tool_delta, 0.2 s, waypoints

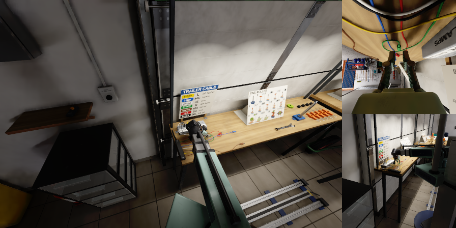R 288 762 532, 64 74 22, -33 0 95, 19. Base. Camera 807, 0 71 71, 100 0 0

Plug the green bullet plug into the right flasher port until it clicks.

R499500526501500501500 B500500500
